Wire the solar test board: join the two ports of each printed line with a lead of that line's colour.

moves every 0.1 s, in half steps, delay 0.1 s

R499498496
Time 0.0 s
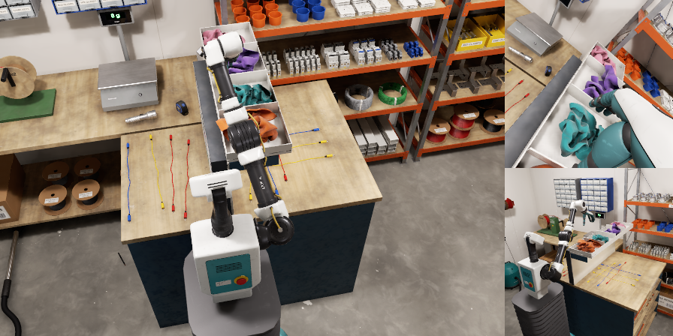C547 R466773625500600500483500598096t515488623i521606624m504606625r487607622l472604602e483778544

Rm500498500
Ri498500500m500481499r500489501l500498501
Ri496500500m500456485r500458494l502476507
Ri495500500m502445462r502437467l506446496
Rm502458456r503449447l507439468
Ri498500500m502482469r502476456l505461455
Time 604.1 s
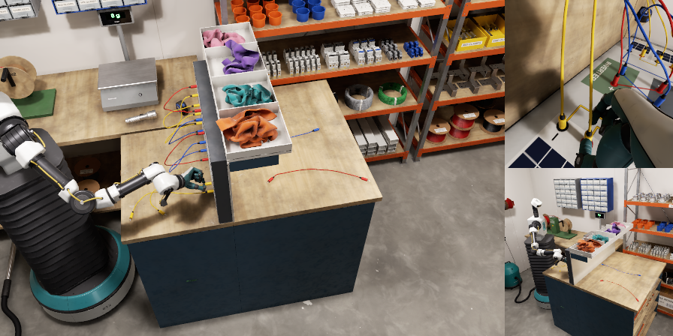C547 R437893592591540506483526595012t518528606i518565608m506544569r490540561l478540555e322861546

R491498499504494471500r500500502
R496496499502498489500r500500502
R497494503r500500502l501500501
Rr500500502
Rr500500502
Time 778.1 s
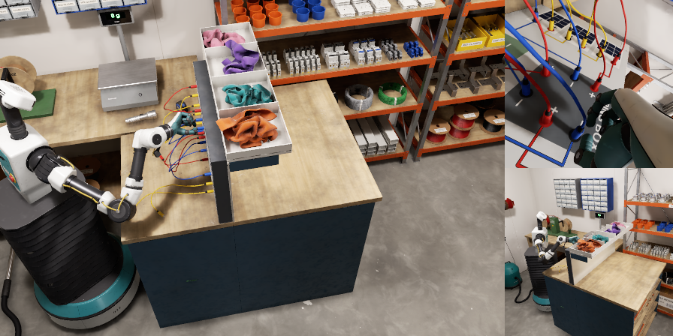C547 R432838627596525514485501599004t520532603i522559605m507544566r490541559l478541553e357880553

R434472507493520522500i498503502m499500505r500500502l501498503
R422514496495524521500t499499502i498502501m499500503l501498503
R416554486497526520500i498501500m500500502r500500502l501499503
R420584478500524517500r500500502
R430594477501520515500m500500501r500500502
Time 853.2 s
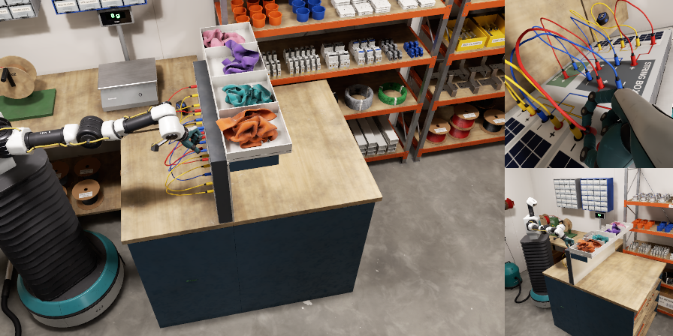C547 R437840591559580489482526595000t515536605i527555607m506545562r490544556l478542551e338803584

hold
hold
hold
hold
hold
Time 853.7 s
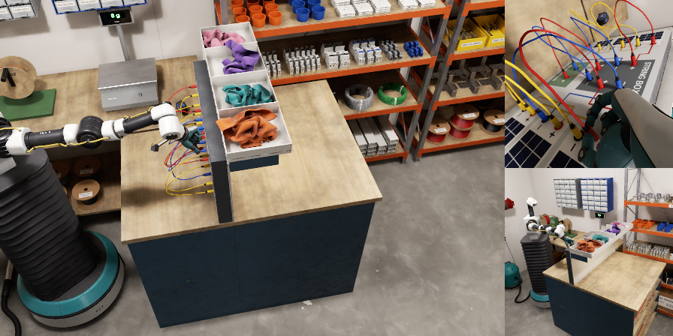C547 R437840591559580489482526595000t518535605i522557608m506545562r490544556l478542551e338803584

hold
Rt503511495e502516493
R487496498e502544487
R478496497
R473496497t504512494i500488491
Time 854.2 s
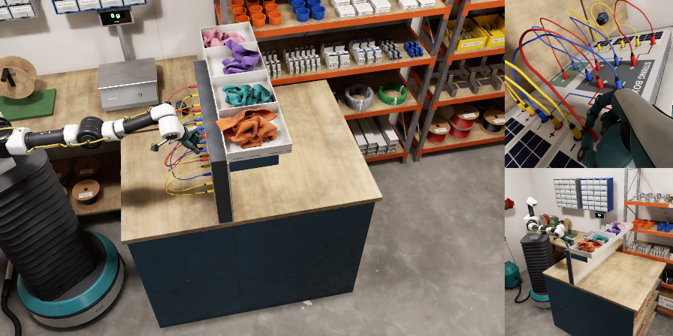C547 R436840591558580489482526595001t518535606i522557607m506545562r490544556l478542551e338806583

R474502499500498500500t504515493i500485490
Ri501486491
R490494502t501511495i502491494
Ri502490494
R494496500t500511494
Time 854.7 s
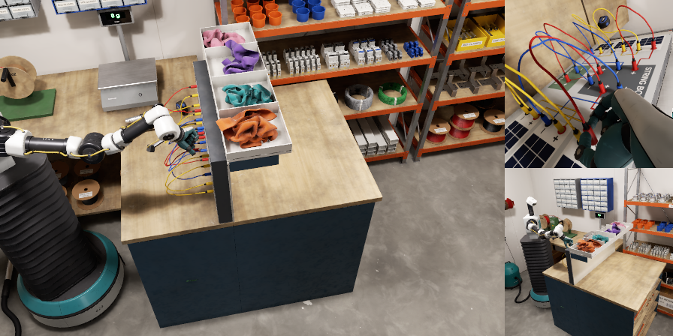C547 R433840591559580490481526595001t522535606i519557607m506545562r490544556l478542551e337818578

Rt499511494
hold
R496492499500492500500
R497490499501486502500
R498488501501484502500
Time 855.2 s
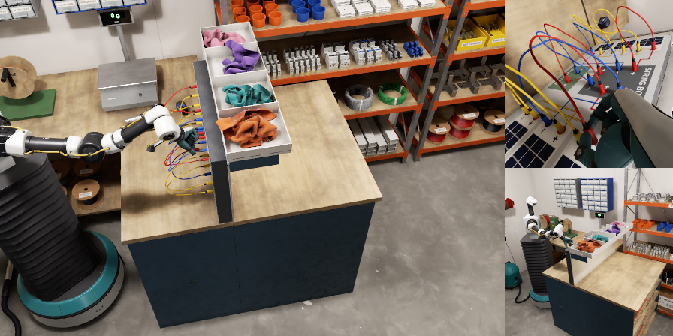C547 R433840590559580491479526594001t521535606i519557607m506545562r490544556l478542551e337817579

R495490504500488500500e501408515
Rt499512493i502489493e500440506
R487496500498498501500t499511494i502489494
R489498500i502490494
Rt499511494
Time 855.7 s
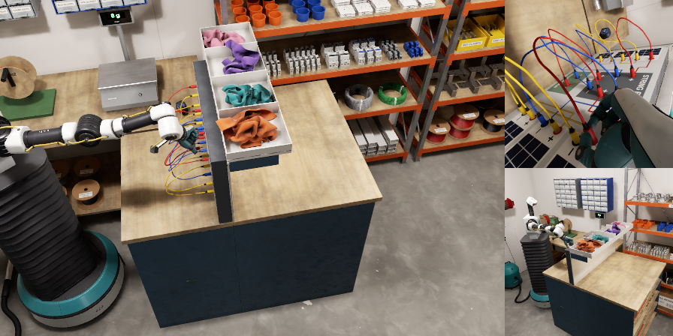C547 R434839591558581496471526592001t521535606i519557607m506545562r490544556l478542551e338800583

hold
R490496502
R488496502500498500500e501512496
hold
hold
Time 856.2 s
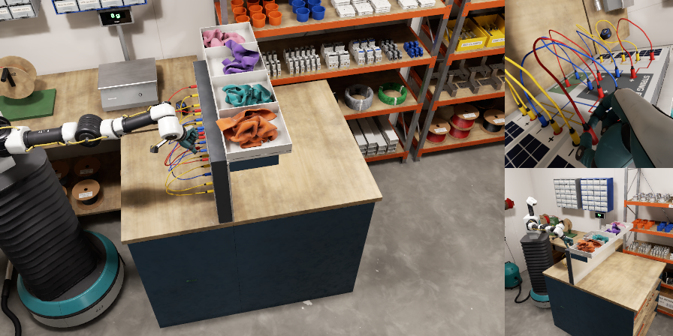C547 R434839591558581496470526592001t520535606i519557607m506545562r490544556l478542551e338800583

hold
hold
Rt498511494i502489494
hold
hold
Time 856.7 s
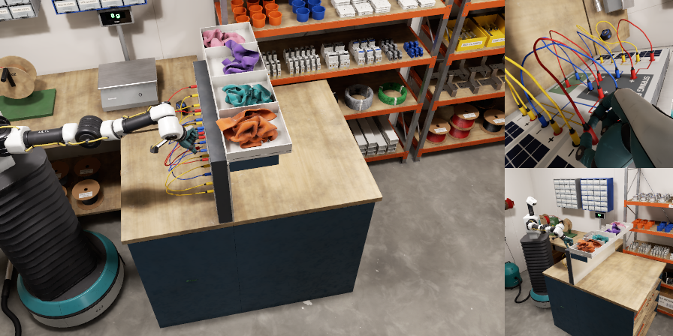C547 R433839591558581496470526592001t520535606i518557607m506545562r490544556l478542551e338801582

hold
hold
hold
hold
hold
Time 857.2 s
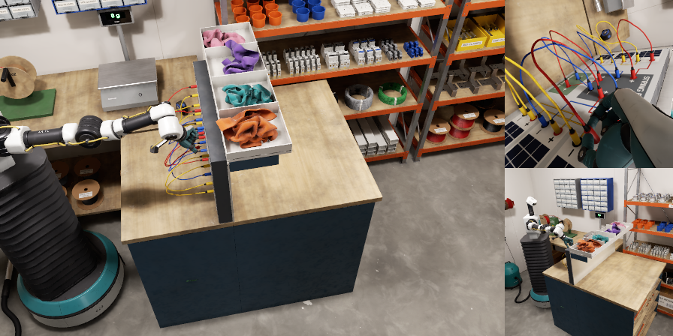C547 R433839591558581496470526592001t517535606i518557608m506545562r490544556l478542551e338801582

hold
R492496501500504500500
R494494502500506500500
hold
R492496503499502498500
R492496501
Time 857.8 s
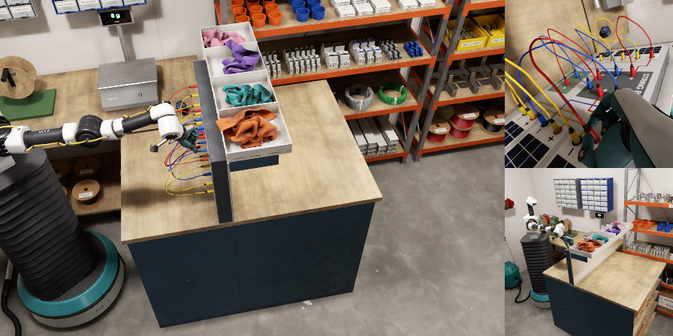C547 R434839591558581495472526592001t517535606i518557608m506545562r490544556l478542551e338801583

hold
hold
hold
hold
R489496500
Re499492496
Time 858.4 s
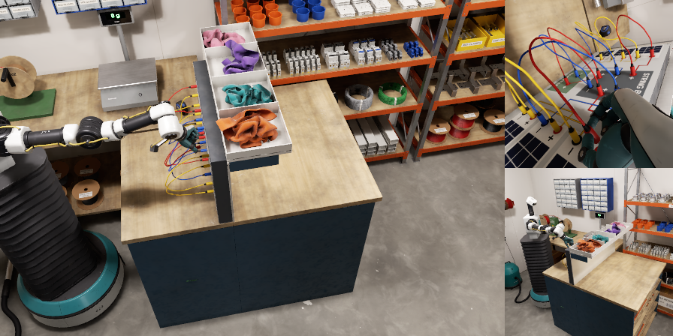C547 R434839591558581494473526593001t517535606i518557608m506545562r490544556l478542551e338803583

Re499486498
R491496499e499482496
Re501482497
R490496502
hold
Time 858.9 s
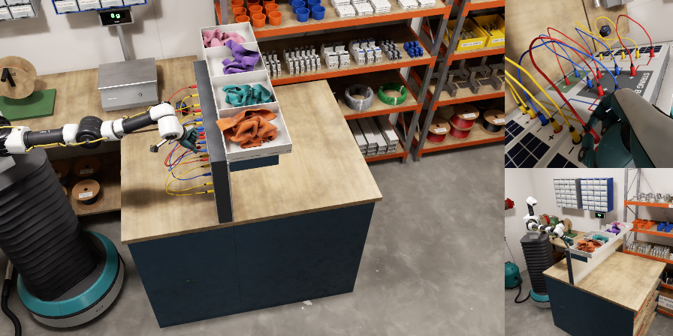C547 R434839591558581494473526593001t517535606i518557608m506545562r490544556l478542551e338802583

hold
Ri502488492
hold
hold
Rt502509496i494492494
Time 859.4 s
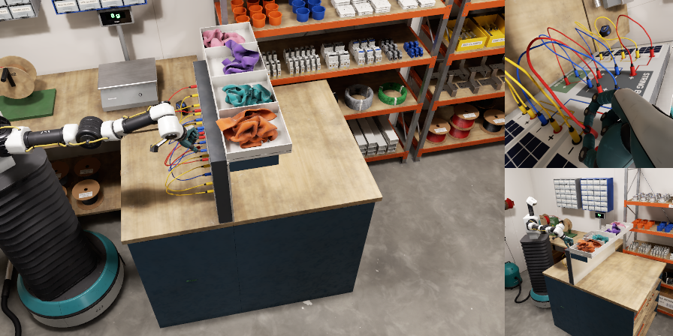C547 R434838591559581494473526593000t516536605i526555607m506545562r490544556l478542551e338802583

hold
Rt504509496i496490494
hold
hold
hold
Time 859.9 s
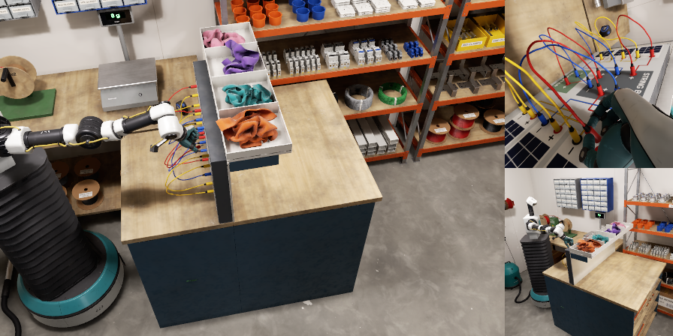C547 R434838591558581494473526593001t516535605i519557608m506545562r490544556l478542551e338802583

hold
hold
hold
hold
hold
R486496497502502499500
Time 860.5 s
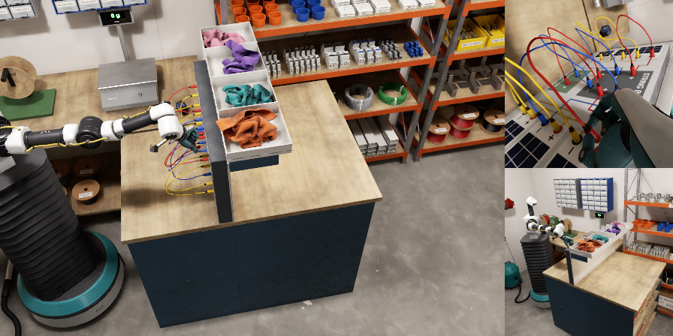C547 R434838591558581494473526593001t517535605i519557608m506545562r490544556l478542551e338802583

R478496497500500500500
R473498497t503511495i503488492
R476496498
R480496499t502510496i502489493
hold
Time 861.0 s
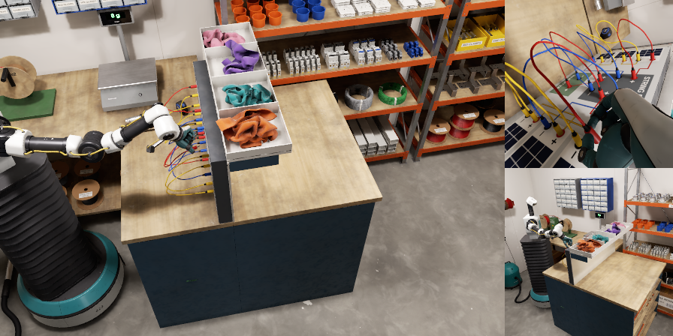C547 R431839590558581494473527592001t517535605i518557608m506545562r490544556l478542551e337816578

hold
hold
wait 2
R494496502
hold
hold
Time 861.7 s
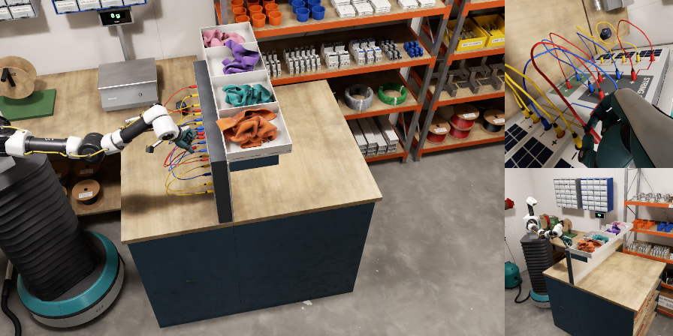C547 R430839590558581494473526593001t517535606i518557608m506545562r490544556l478542551e337818577

hold
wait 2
R504498499502504499500
R510498498502506499500
R513500500500508500500
R511500500499508498500
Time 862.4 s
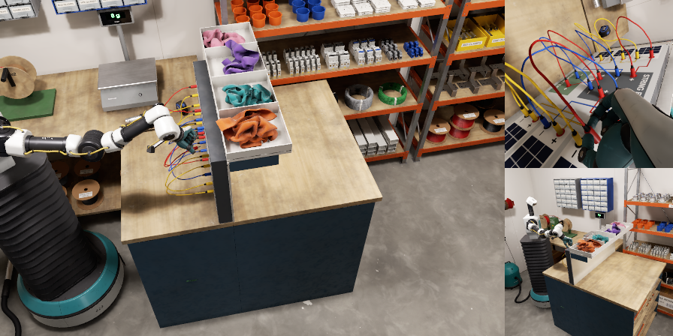C547 R432839590558581494475525593001t517535606i519557608m506545562r490544556l478542551e338815579

R505498502t502512495i503487492
Rt502511495i503488492
Rt502510495i503489492
R491496499
hold
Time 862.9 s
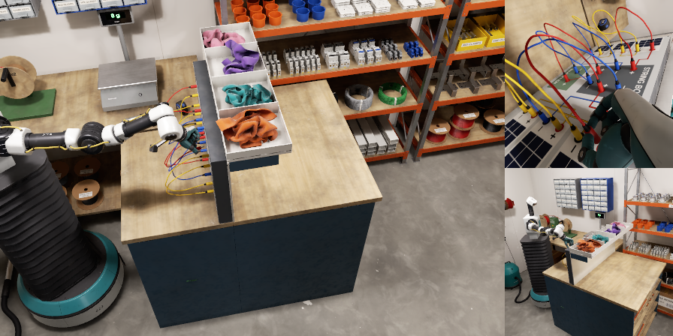C547 R435839590558581491478526594001t517535606i519557607m506545562r490544556l478542551e338809582

hold
hold
hold
R489496500
hold
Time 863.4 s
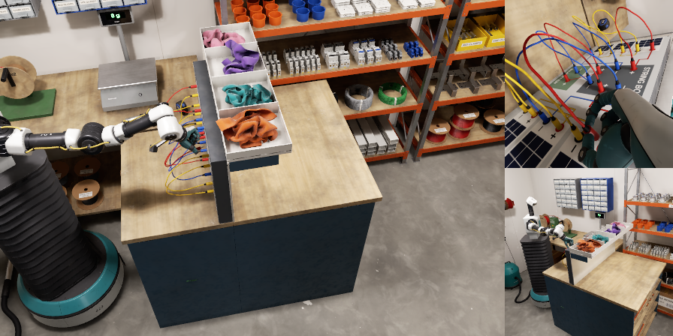C547 R435839590558581491478526594000t517535605i523557607m506545562r490544556l478542551e338809582

hold
hold
R500498500500504500500
R503500503500506500500e498418511
Rt503511495i499488492e499428509
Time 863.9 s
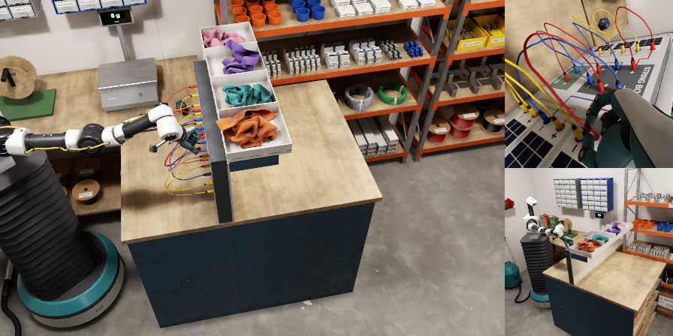C547 R435839590558581491478526594000t517535605i523557607m506545562r490544556l478542551e338808582

Rt503514493i499485490
Ri500486491
Rt502510496i502489494
hold
Ri502489493
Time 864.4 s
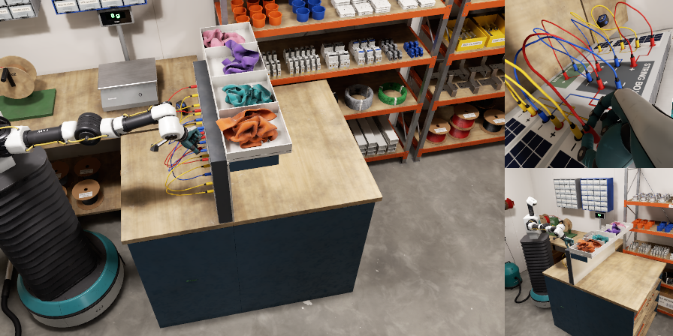C547 R436840590558581490480526595001t518535605i519557607m506545562r490544556l478542551e337799583

hold
hold
hold
hold
R490496495500502500500e507550491
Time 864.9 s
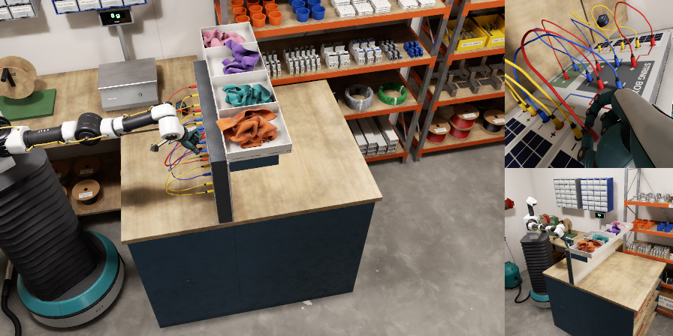C547 R436840590558581490481526595001t518535606i523557607m506545562r490544556l478542551e337799583

R482496496
R474498499t502512494i498487492
R472498499500498500500t503515492i499485490
R478494499t503517491i500484489
Rt503512494i500487492
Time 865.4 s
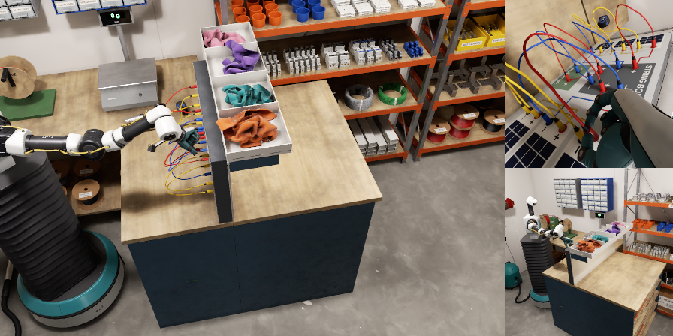C547 R433840590558581489481526595001t518535606i521557607m506545562r490544556l478542551e337816579

Rt502511495i502489493
hold
hold
hold
hold
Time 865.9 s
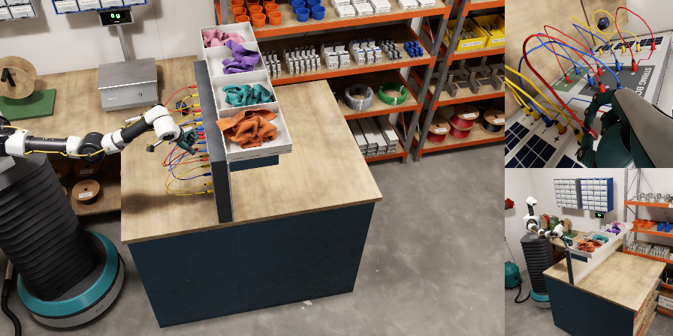C547 R432840590558581490481526595000t518535606i524556607m506545562r490544556l478542551e337818578

R496496499
hold
hold
R494494500t503511495i497489492
hold
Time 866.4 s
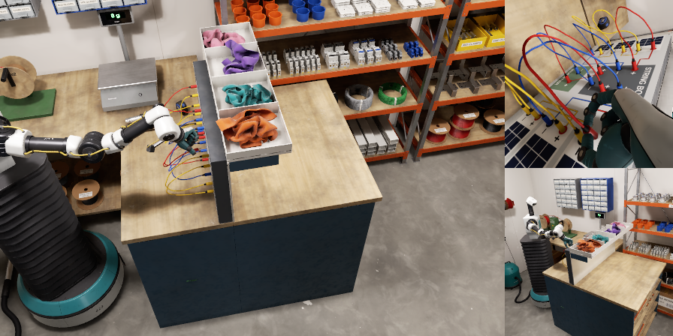C547 R432840590558581490481526595000t518535606i525556607m506545562r490544556l478542551e337817578

hold
Ri502490494
hold
hold
hold
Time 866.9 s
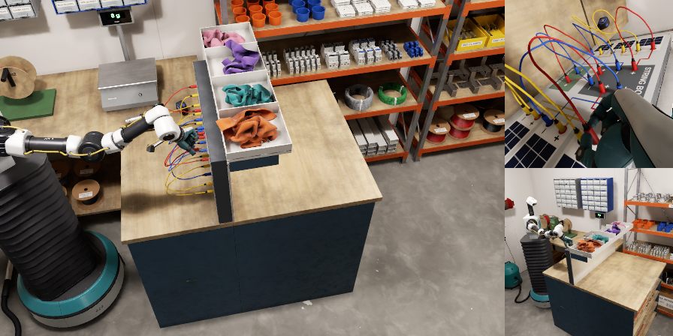C547 R432840590558581490481526595001t520535606i519557607m506545562r490544556l478542551e337817578

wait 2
R496496499
R500496500500496500500
R504496505500492500500
R498496507499492498500
R493496505t500512493i502489493
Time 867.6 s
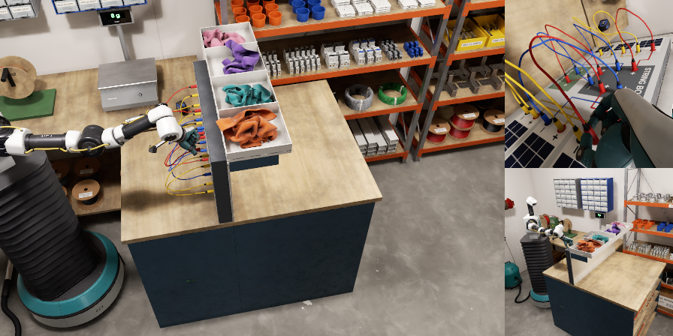C547 R434840590558581492477526594001t520535606i519557607m506545562r490544556l478542551e338811581

Rt500512494
Rt500511495i502490494
hold
hold
hold
R490496502
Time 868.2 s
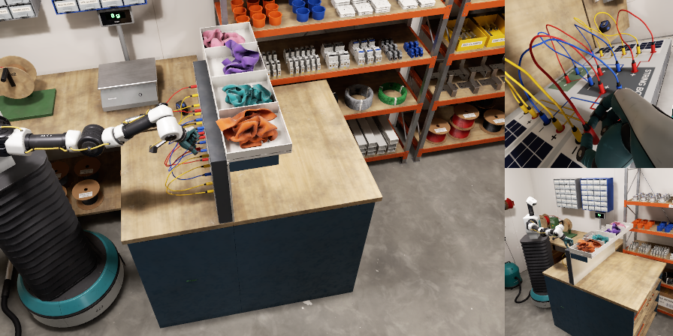C547 R434840590559581492477526594001t519535606i519557607m506545562r490544556l478542551e338811581

hold
hold
hold
R498496501500498500500
R499498503500496500500e500424513
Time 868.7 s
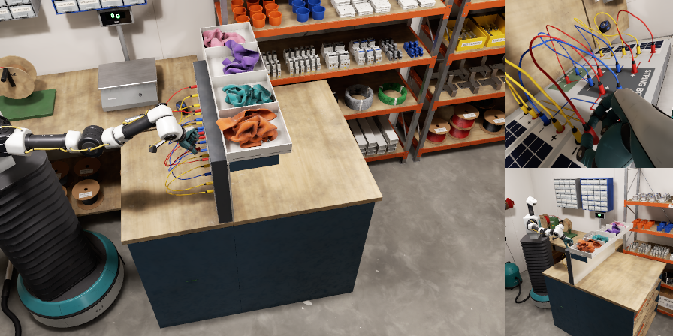C547 R434840590559581492476526594001t519535606i519557607m506545562r490544556l478542551e338812581

R494496506t500512494i503488493e498440507
R489496504500498500500t500515492i503486491e500478500
hold
Rt500511495i502489494
hold
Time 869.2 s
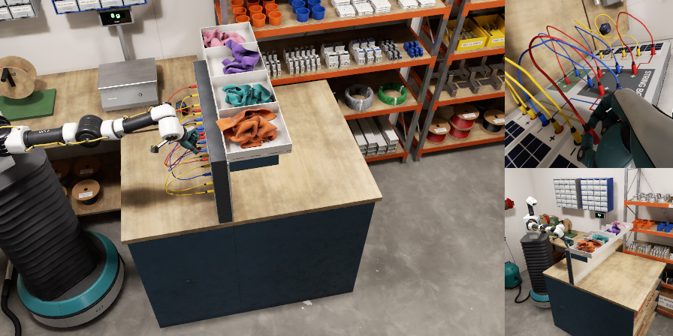C547 R435840591558581494474526593001t518535606i519557607m506545562r490544556l478542551e338801583

hold
hold
hold
R489496498e503542490
R480496499
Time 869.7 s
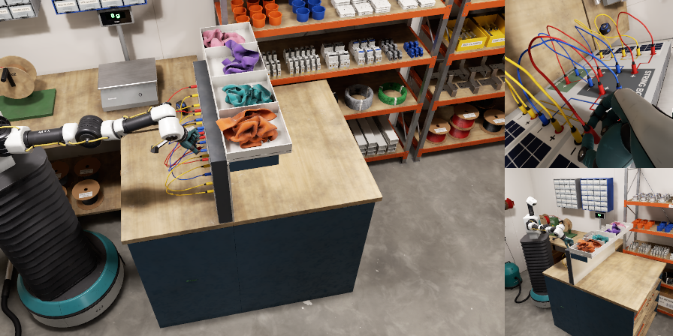C547 R435840591558581494474526593001t518535606i518557608m506545562r490544556l478542551e338801583

R476498498t501512494i503488492
R476496498t501514492i503485490
Ri503486490
R489496500t501510495i502489493
hold
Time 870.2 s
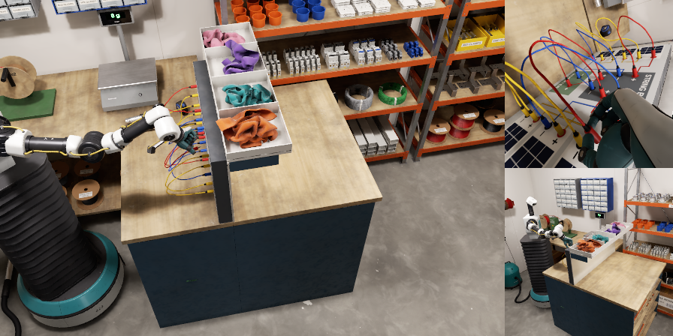C547 R432840590558581494474526593000t517536605i519557607m506545562r490544556l478542551e337817578

hold
hold
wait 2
R496494499
hold
R494496500
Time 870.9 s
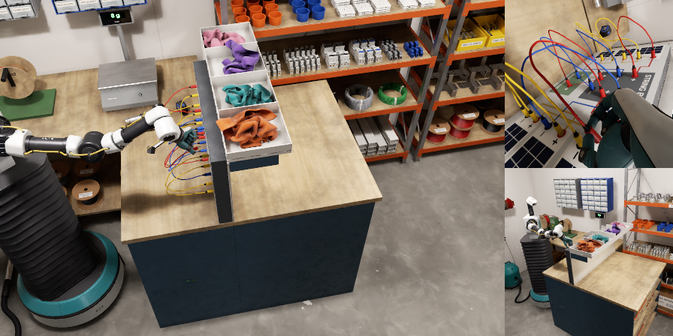C547 R432840590558581494474526593001t517535605i519557607m506545562r490544556l478542551e337816578

hold
hold
R485496501496508501500
R477498500489518506500
R462506501483532511500
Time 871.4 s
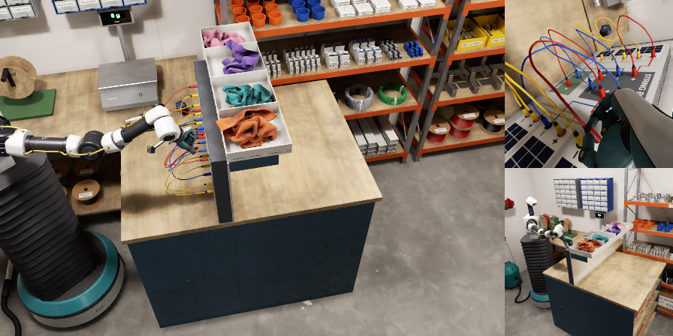C547 R432840590558581493475526593001t517535605i519557607m506545562r490544556l478542551e337818578

R452514503479544514500
R444528503478550510500t502512494i502488492
R437538504477554506500t502514493i503486491
R431548504477554502500t503517491i502483488
R426556501478556499500t504519490i500482487
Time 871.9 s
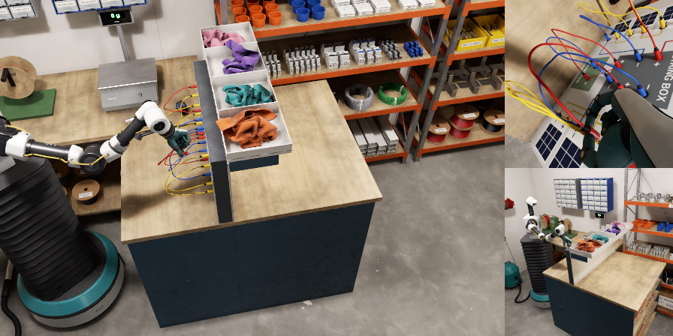C547 R419846589541581458509543590000t516536605i523557607m506545562r490544556l478542551e333835577

R420568502480556492500t505521488i503479485
R417574500483554487500t505523485i505478482
R415584501484552480500
R417590500487550477500t505523486
R423596500492544473500
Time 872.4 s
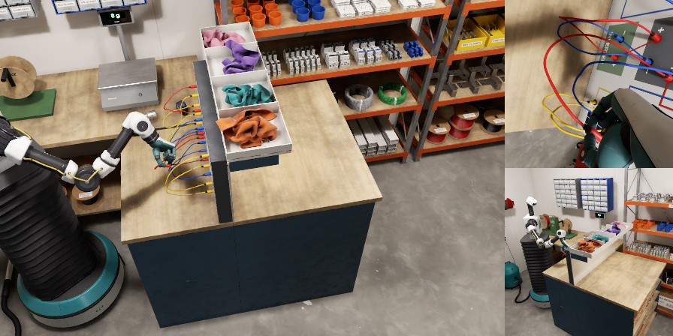C547 R398864588520569430553553567000t516536605i519557607m506545562r490544556l478542551e320858573

R431600497495542468500
R442604493498538465500
R452610490502534463500
R466614483506530459500
R480612475510524458500
